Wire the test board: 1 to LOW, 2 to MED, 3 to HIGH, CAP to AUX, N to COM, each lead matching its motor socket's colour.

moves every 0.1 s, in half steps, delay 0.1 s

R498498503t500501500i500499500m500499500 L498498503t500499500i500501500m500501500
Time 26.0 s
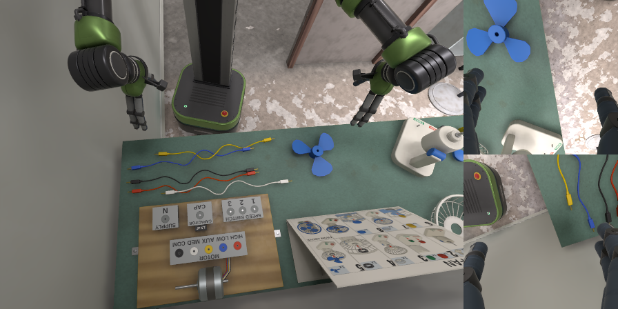C570 R446643338500600500483500402126t500425646i512574647m488574647e432559403 L607643347500600500517500598126t500575645i512426647m488426647e561570403

R496500502497502500500t500509500i500491500m500491500 L496498502497498500500t500491500i500509500m500509500
R493502503493504500500t500512500i500488500m500488500 L494498501493496500500t500488500i500512500m500512500
R484510501487508501500t500511500i500489500m500489500 L490498497487492498500t500489500i500511500m500511500
R478518499480512500500t500510499i500490499m500490499 L482498494480488498500t500489500i500511500m500511500
R470522498473518500500t500511500i500489500m500489500 L474500491474484498500t500489500i500511500m500511500
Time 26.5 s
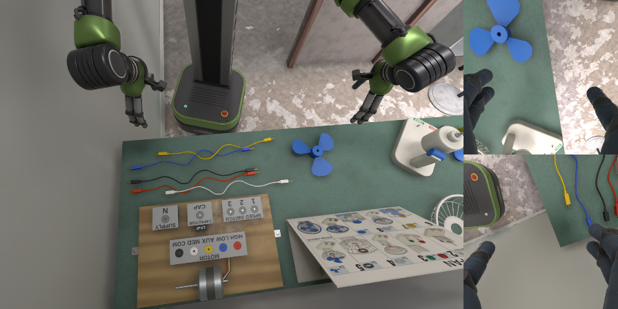C570 R446643338500600497481497402109t500436646i512562647m488562647e431561405 L607643346500600497516503599110t500564646i512437647m488437647e560571404

R462524497466522500500t500511500i500489500m500489500 L467498488467480498500t500489500i500511500m500511500
R457522498461526499500t500512500i500488500m500488500 L461496489463476500500t500489500i500511500m500511500
R456518503458526500500t500511500i500489500m500489500 L455492490459476502500t500489500i500511500m500511500
R455510507460528498500t500511500i500489500m500489500 L450486491458476504500t500489500i500511500m500511500
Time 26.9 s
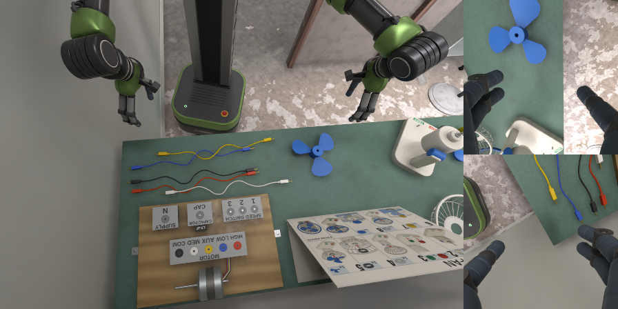C570 R440647336499598481470481406084t500449646i512550647m488550647e428571415 L603643344503598481506519598085t500551646i512450647m488450647e556577411

R456502513460528498500t500511500i500488500m500488500 L444482492456476506500t500489500i500511500m500511500
R458492517458528497500t500512500i500488500m500488500 L436478493457476508500t500489500i500512500m500512500
R460484521458528497500t500512500i500488500m500488500 L427476495457476511500t500488500i500512500m500512500
R464474526459528495500t500512500i500488500m500488500 L419474496458478514500t500488500i500512500m500512500
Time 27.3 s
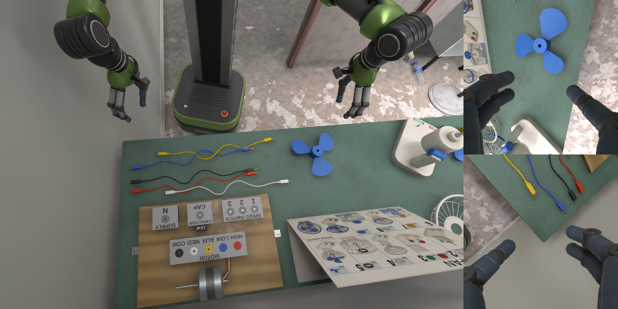C570 R434648337495592460456462418057t500462646i512536647m488536647e425580431 L594641341505591459492541591059t500538646i512463647m488463647e549583423

R465466531459528495500t500513500i500488500m500488500 L411472497458478517500t500487500i500513500m500513500
R469456537459528492500t500506500i500495500m500495500 L402472499459480520500t500488500i500512500m500512500
R472448539459526492500t500508497i500493498m500493498 L394474500460482521500t500492498i500506499m500506499
R477440542458526490500t500504500i500496500m500496500 L387476502461482524500t500496500i500504500m500504500
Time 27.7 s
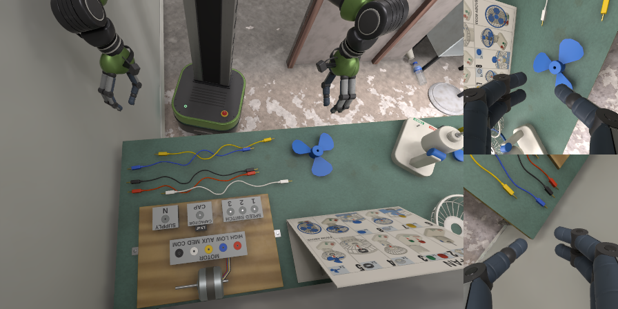C570 R428643340490581442443447437030t500476646i512524647m488524647e423587449 L581637340504580440477559577030t500524646i512477647m488477647e541588435

R480434545458526490500t500507498i500495499m500495499 L379480504463484527500t500493497i500506498m500506498
R486428547458524487500t500514495i500489497m500489497 L375482506463486530500t500486495i500511496m500511496
R490422547458522487500t500502499i500498499m500498499 L371486508465488534500t500497499i500503499m500503499
R495418548457522484500t500508498i500493498m500493498 L371490511466488537500t500505502i500498501m500498501
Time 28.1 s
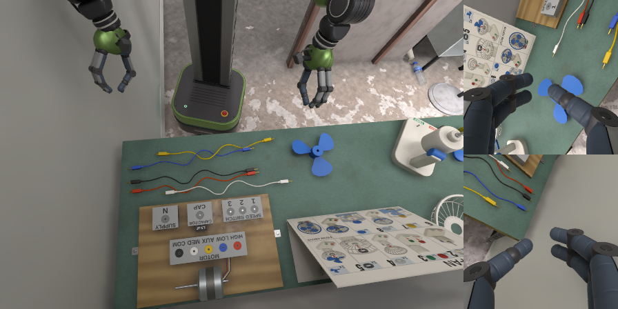C570 R424633347485566427432439459016t500484643i512518646m488518646e423590467 L562633339501566425462570561013t500515643i512484645m488484645e533590449

R499416549457520481500t500493504i500504502m500504502 L372494514469488539500
R505416548458518480500t500494503i500503502m500503502 L374498517472486539500t500505502
R510414547456516478500 L377500520474486540500
R517418544458516477500 L385504523474486540500
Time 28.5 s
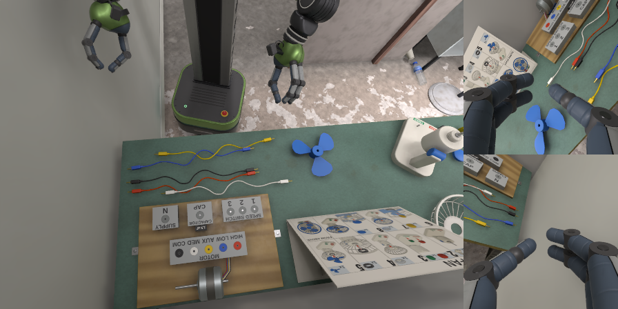C570 R424620354482550415423439481015t500484645i512516646m488516646e423589484 L541631340495552414444569545019t500519645i512483646m488483646e528589462

R521422542459514475500 L394506524475484541500
R525428538460512474500 L405508525476482540500
R525436533459512471500 L417510526479480539500
R526450529462512467500 L432510525480476538500
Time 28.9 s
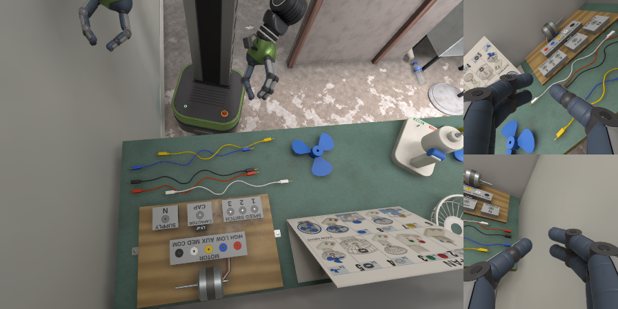C570 R427607360480533408414449500019t500481646i512518646m488518646e423586498 L523632343494538408426560530019t500519645i512483646m488483646e529587474

R527466524463512466500 L448510524480474535500
R525484520465514467500 L465508521481470533500
R521504515467518467500 L480504518481468530500
R513528512472522467500 L495502514481464526500
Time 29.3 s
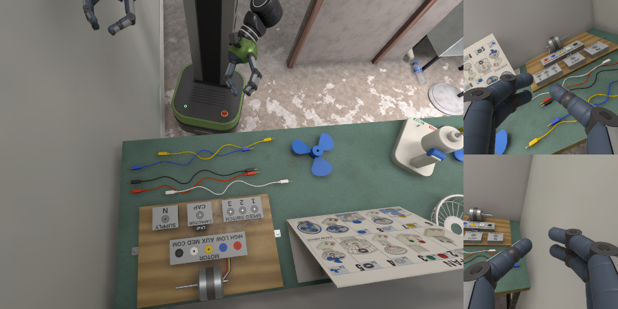C570 R431600364478517404407467515019t500481646i512518646m488518646e420583506 L514633346501527404412547512019t500519645i512483646m488483646e533585480

R505548506477528471500 L507498510482460524500
R493568503483534476500 L519494504483458520500
R484580501490538480500 L529490501485456517500
R478586499496542485500 L534486497487456515500
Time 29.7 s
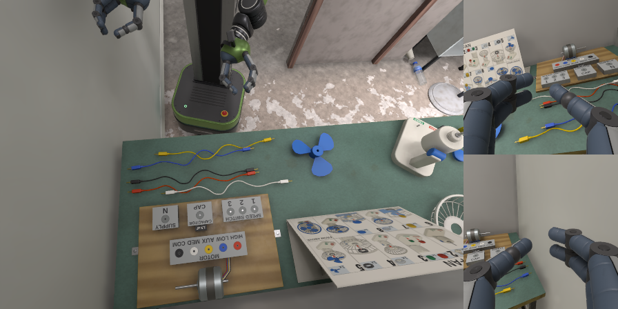C570 R432605365467509406406486532019t500481646i512518647m488518647e415583506 L514632348518518403407534489019t500519645i512483646m488483646e538585482

R473588500501544488500 L538482495489454512500
R467584501506546495500 L541478495492452511500
R463580503511546498500 L542476493494452508500
R462570505514546501500 L542474493499450509500
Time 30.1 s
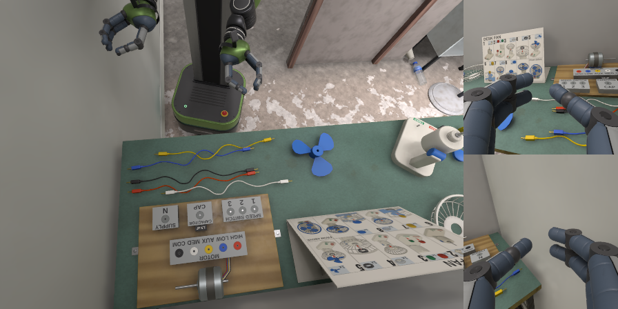C570 R428619365447510416415494553019t500481646i512518647m488518647e412585497 L521630347540514409410525464019t500519645i512483646m488483646e541585479

R464558506519546501500 L538472495501450508500
R466546505522546501500 L532468496506450509500
R469534505523544502500 L526468499512450511500
R472520505524544500500 L516466499515452513500
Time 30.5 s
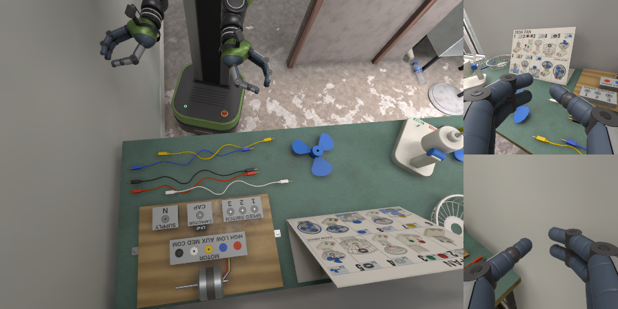C570 R422629366427516433431488572019t500481646i512518647m488518647e414588489 L528625346562516424422521441019t500519645i512483646m488483646e542587474

R475508504525542496500 L504464501521456515500
R479496502526540494500 L493460503525462516500
R481484499527538490500 L479458505532468518500
R484468495529536487500 L465454507536474519500
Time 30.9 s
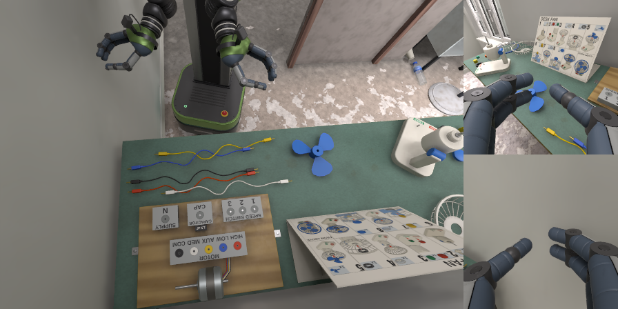C570 R417632367414524455449478583019t500481646i512518647m488518647e418589480 L530620346577528443437522425019t500519645i512483646m488483646e539588466

R486454492528532481500 L453452508541482522500
R488438486529526477500 L446450510541490522500
R490424483528522471500 L443452511539498521500
R490414483525516469500 L450460511532502518500
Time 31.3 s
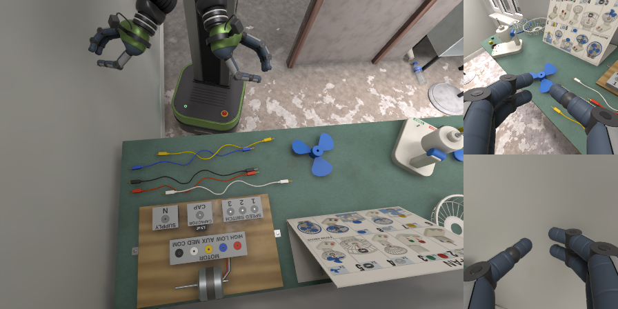C570 R414626366411538476463468587019t500481646i512518647m488518647e422590473 L524614348579547461443531424019t500519645i512483646m488483646e534590457

R491410481521510468500 L461468509525504513500
R495418484515504472500 L475480507516502509500
R495432486511500478500 L486488505
R496452492508500486500
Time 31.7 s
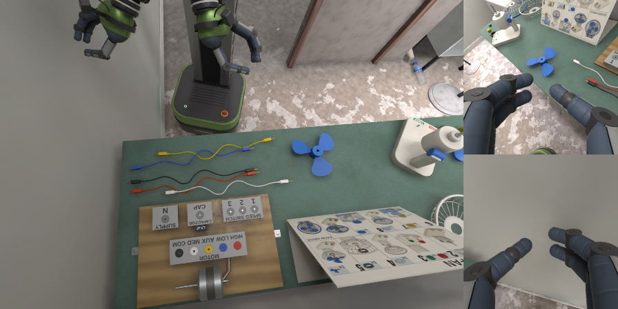C570 R413613363417555488463463585019t500481646i512518647m488518647e425589465 L516608349574559468439537430019t500519645i512483646m488483646e530590451

R498472496503500492500
hold
hold
hold
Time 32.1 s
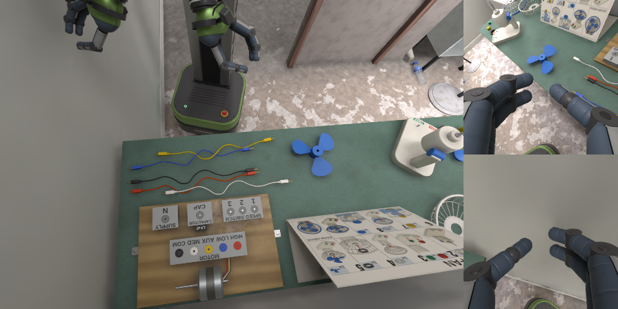C570 R412608361421560489460463584019t500481646i512518647m488518647e426589462 L516608349573560468439538430019t500519645i512483646m488483646e530590450

hold
R500500503
hold
R501500506 L500498503
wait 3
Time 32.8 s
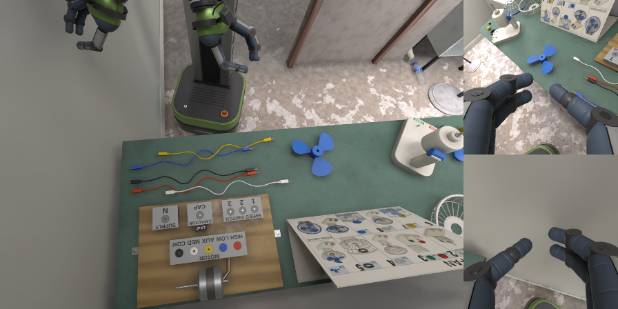C570 R413608362421560489460463584019t500481646i512518647m488518647e426589463 L516608349573560468439538430019t500519645i512483646m488483646e530590450

L500498503
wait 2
B502500502
B510500508
B521500516
B532500525
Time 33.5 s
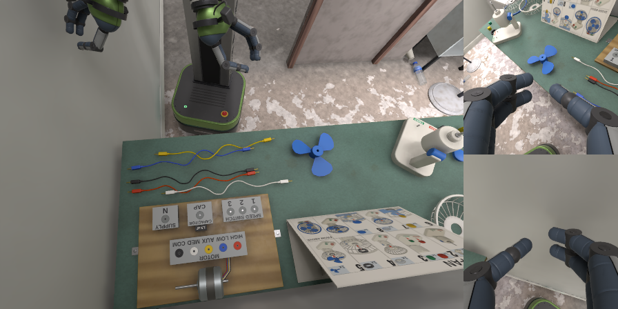C570 R413607361421560489460463584019t500481646i512518647m488518647e425589461 L517607349574560469440538430019t500519645i512483646m488483646e530590449

B540500532
B547500538
B552500541
B554500543
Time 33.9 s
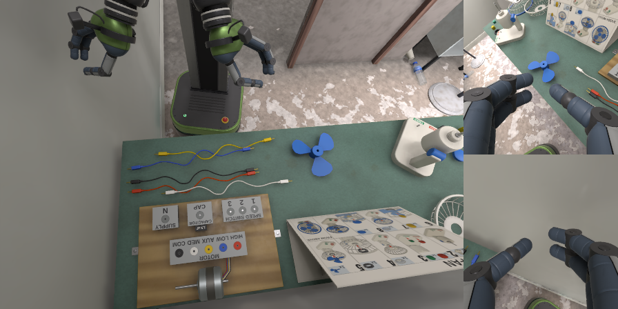C570 R422608338422560482452463580019t500481646i512518647m488518647e425589440 L526608336576560476446538425019t500519645i512483646m488483646e530590437

B553501543
B550501541
B546501537
B539500531
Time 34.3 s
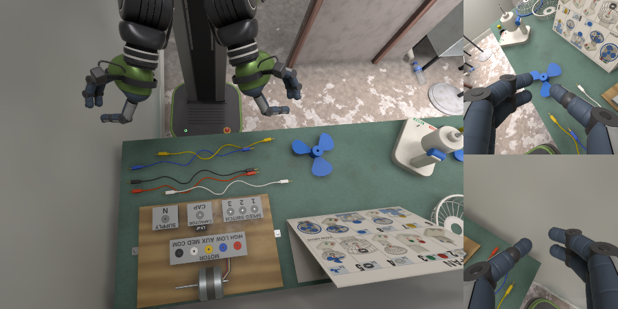C570 R437608309425560472443463573019t500481646i512518647m488518647e427589410 L541608320579560486456538418019t500519645i512483646m488483646e532590422

B530500524
B520499516
B509500508
hold
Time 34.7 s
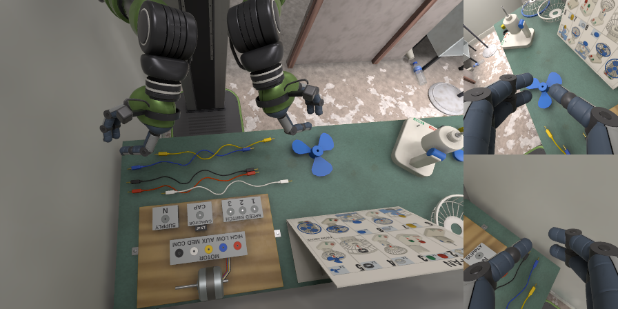C570 R449608292427560467437462568019t500481646i512518647m488518647e431589393 L551608311579560492463538415019t500519645i512483646m488483646e534590412

hold
hold
hold
hold
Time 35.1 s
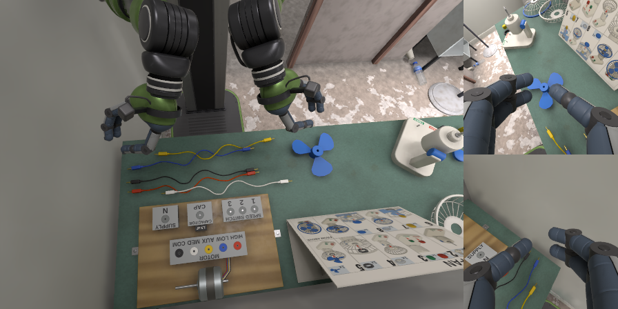C570 R449607294428560466437463568019t500481646i512518647m488518647e431589393 L551607313580560492463538415019t500519645i512483646m488483646e535590412

hold
hold
hold
hold
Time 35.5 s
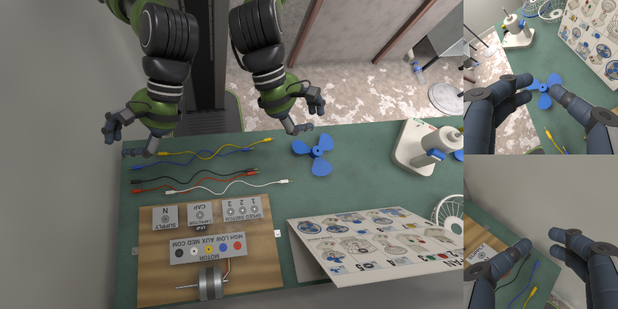C570 R449608292428560466437463568019t500481646i512518647m488518647e431589392 L551608311579560492463538415019t500519645i512483646m488483646e534590412

hold
hold
hold
hold
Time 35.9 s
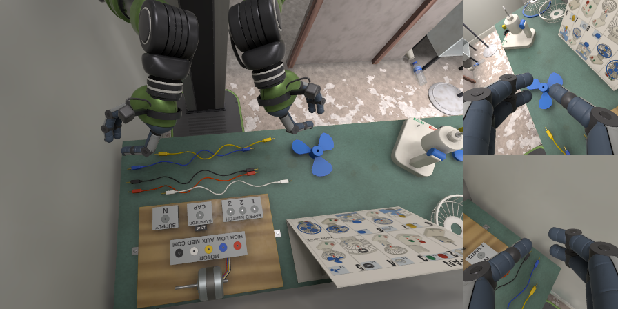C570 R449608293428560466437463568019t500481646i512518647m488518647e431589393 L551608312580560492463538415019t500519645i512483646m488483646e535590412

R499504502 L499504502
R499510504e500512500 L499510504e500512500
R499522504e500526500 L499522504e500526500
R499536504e501540498 L499536504e500540497
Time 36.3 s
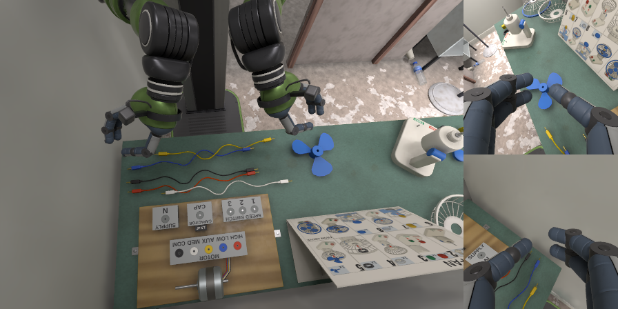C570 R449608292428560466437463568019t500481646i512518647m488518647e431589393 L551608311580560492463538415019t500519645i512483646m488483646e535590412

R499548502e501550498 L499548502e500550497
R500560500e500554500 L500560500e500554500
R500566500e500556500 L500566500e502556501
R500562503e500556500 L500562503e502556501
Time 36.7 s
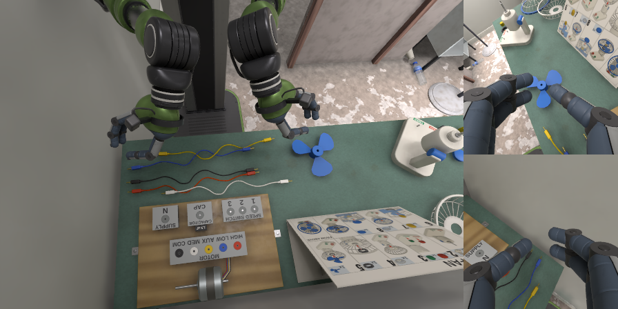C570 R449616293428560466437463568019t500481646i512518647m488518647e431597393 L551616312580560492463538415019t500519645i512483646m488483646e535597412

R499558504e500556500 L499558504e500556500
R499556504e500556500 L499556504e500556500
R499556502e500556500 L499556502e500556500
R499554502e501556498 L499554502e500556497
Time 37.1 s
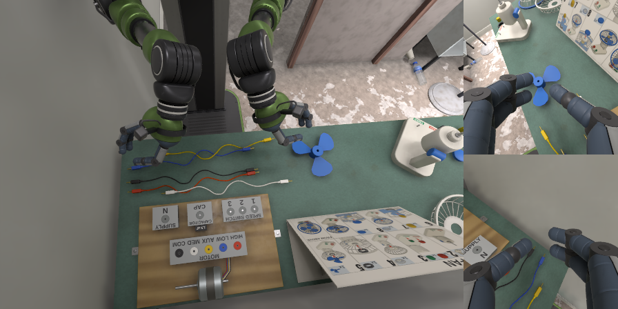C570 R449626293428560466437463568019t500481646i512518647m488518647e431606393 L551626312580560492463538415019t500519645i512483646m488483646e535606412

R499554502e501556498 L499554502e500556497
R500556503e501556498 L499556502e500556500
R500554503e501556498 L500554503e500556500
R500556503e501556498 L500556503e500556500
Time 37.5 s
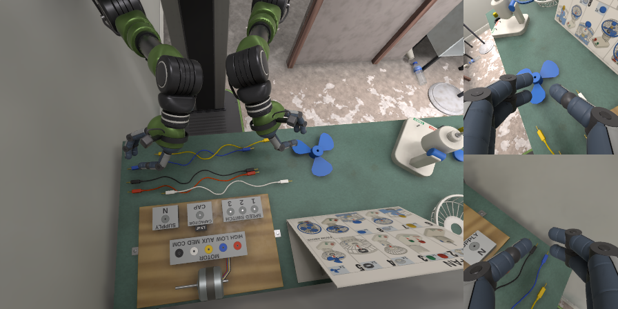C570 R449635293428560466437463568019t500481646i512518647m488518647e431615393 L551635312580560492463538415019t500519645i512483646m488483646e535615412

R499552502e501556498 L500552503e500556497
R499552502e501556498 L499554502e500556497
R499552502e501556498 L499552502e500556497
R499556502e501556498 L499556502e500556497
